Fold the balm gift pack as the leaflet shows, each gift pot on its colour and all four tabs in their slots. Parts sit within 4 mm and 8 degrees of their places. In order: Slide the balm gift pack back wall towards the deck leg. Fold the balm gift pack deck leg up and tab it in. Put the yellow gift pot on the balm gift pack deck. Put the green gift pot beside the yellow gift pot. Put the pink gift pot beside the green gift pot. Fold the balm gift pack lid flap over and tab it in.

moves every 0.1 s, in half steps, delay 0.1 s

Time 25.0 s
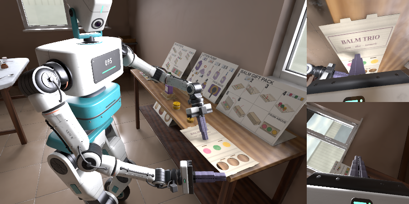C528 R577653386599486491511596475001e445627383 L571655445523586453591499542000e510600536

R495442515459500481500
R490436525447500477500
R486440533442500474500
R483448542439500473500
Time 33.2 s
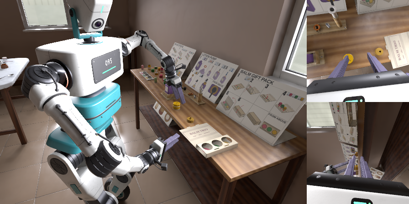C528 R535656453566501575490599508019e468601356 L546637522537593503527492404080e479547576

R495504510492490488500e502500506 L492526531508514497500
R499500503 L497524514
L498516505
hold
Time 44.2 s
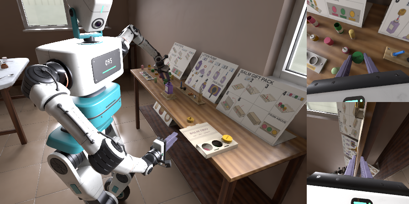C528 R534657456559500581500600501019e469601358 L531649641532586540578500438047e465542579

L500496500
L500472500
L499442498
L500410494
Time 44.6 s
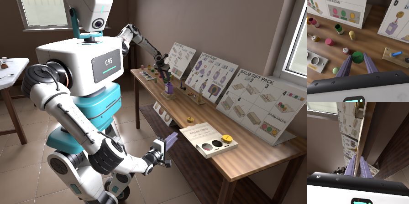C528 R534657456559500581500600500019e469601358 L532645641532586540578500438047e463541579

L503388486
L509384465
L514396440500502500500e459448481
L523422411500510500500
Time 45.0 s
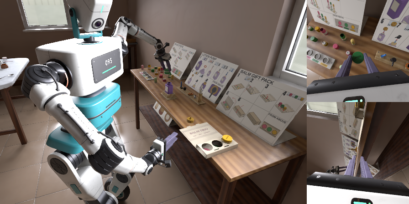C528 R534657456559500581500600501019e469601358 L533621635532586540578500438047e454530576

L530448389500520500500
L534474375498522501500
L532492371497520499500
L534500369497518499500
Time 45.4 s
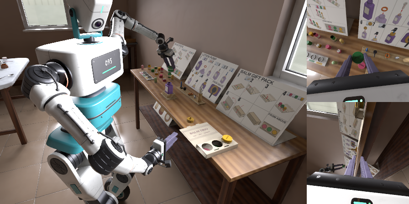C528 R534657456559500581500600501019e469601358 L539611611536586536570501428047e449521572

L533500367498518501500
L534502369498518501500
L534502369497516499500
L534502369498516501500
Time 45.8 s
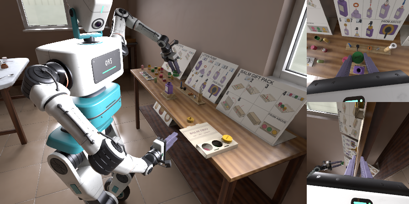C528 R534657456559500581500600501019e469601358 L546611582541586531560500420047e451518571

L532500371500518500500
L532500371500518500500
L532500371497518499500
L534500371497518499500
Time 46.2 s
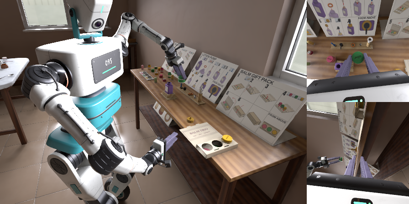C528 R534657456559500581500600501019e469601358 L553611553544586525549501413047e462524573

L532500371500518500500
L528500388500514500500
L524500406499512498500
L522500413499510498500e581658465
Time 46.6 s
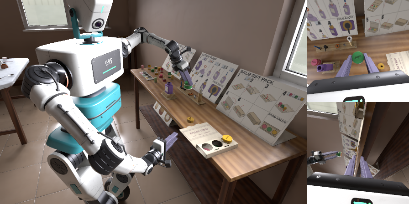C528 R534657456559500581500600500019e469601358 L560611527547586520538500408047e482546575

L527500399500512500500e595644432
L532500376500516500500e603620403
L532500365500518500500e599572397
L530500366499518498500e588524401
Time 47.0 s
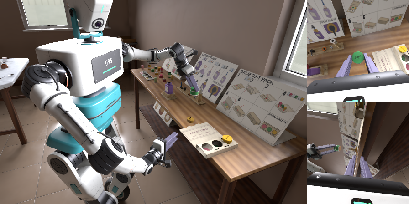C528 R534657456559500581500600500019e469601358 L566611503548586514529500404047e502577561

L532498370499516498500e576498409
L532500370497516499500e566490411
L532500370498518501500e555494406
L530502370498520501500e544502403
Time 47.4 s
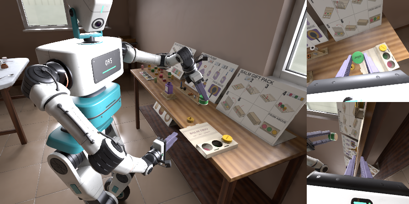C528 R534657456559500581500600501019e469601358 L573611474550586509517500401047e520579539

L529506368497524499500e533504403
L531516372497526499500e523504415
L527530391497520499500
L520546414497510499500
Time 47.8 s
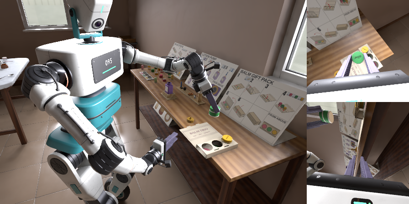C528 R534657456559500581500600501019e469601358 L579613447551586501500501400047e528579517

L515562435
L510578452
L508588469
L505588483
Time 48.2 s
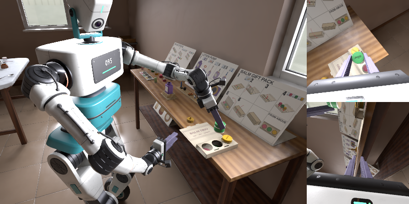C528 R534657456559500581500600501019e469601358 L582626433551586499497501400047e528583505

L502570495
L499548498
L498524501
hold
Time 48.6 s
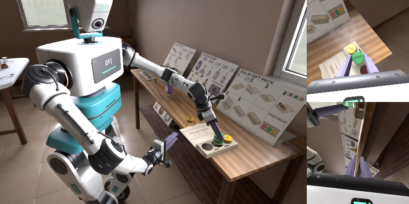C528 R534657456559500581500600501019e469601358 L583640432551586499497500400047e525590503

L499502503
hold
L500500500
hold
L500504500
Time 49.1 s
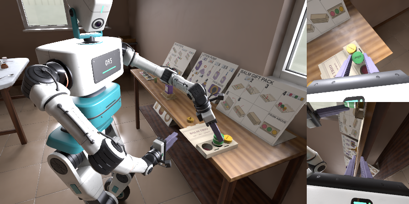C528 R534657456559500581500600501019e469601358 L583640432551586499497500400047e525590504

L499514503
L497524503
L498528501
L500528500
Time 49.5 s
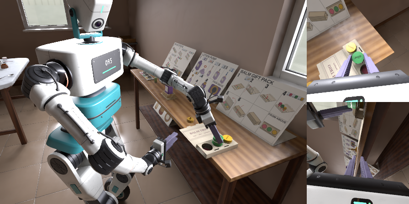C528 R534657456559500581500600501019e469601358 L582644432551586499497500400047e524592504

L500524500
L500516500500500500512
hold
L500502500
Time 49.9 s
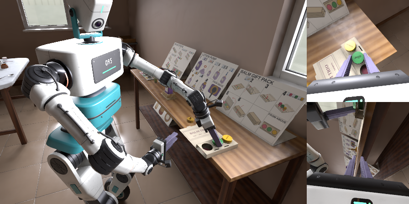C528 R534657456559500581500600501019e469601358 L582648432551586499497500400047e523594504

hold
hold
hold
L500482500
